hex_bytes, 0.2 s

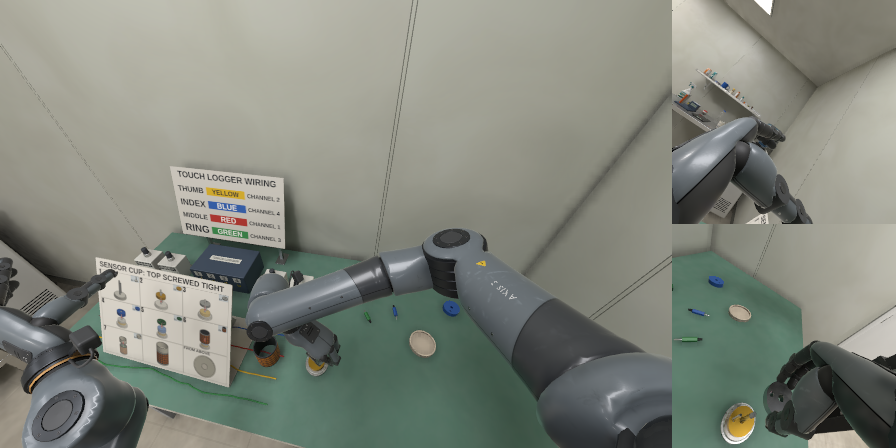R -39 630 258, -3 100 4, 89 4 -46, 41, tips 16 13 124, 26 70 125, 6 71 124, -14 42 56. L -433 308 239, -25 3 97, 90 38 22, 96, tips 17 13 122, 29 -106 123, 6 -107 125, -18 -107 121. Base. Camera 776, 0 65 76, 100 0 0

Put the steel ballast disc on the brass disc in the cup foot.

7EF76780E76A7B86A2B98800800800800800800800800800800800800800800800800800800000800800800800800800800800800800800800800800800
